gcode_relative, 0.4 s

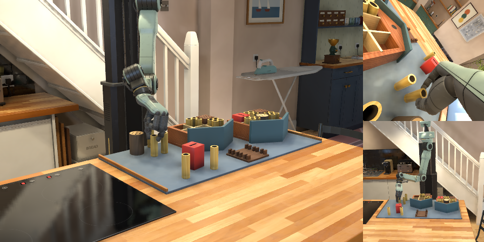R 498 -346 1021, 3 -21 -98, 99 17 0, 12, tips 19 34 149, 20 77 150, 8 53 87, -13 48 77. Base. Camera 1713 -1405 1494, -69 68 -25, 71 71 0

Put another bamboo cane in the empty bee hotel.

G91 G1 X0.0 Y-0.1 Z28.1 A0.0 B0.0 C0.0 S0.0
M100 (thumb) 0.9 2.9 0.1
M100 (index) 0.8 -2.5 0.0
M100 (middle) 0.1 0.4 -4.4
M100 (ring) 0.0 1.1 -3.5
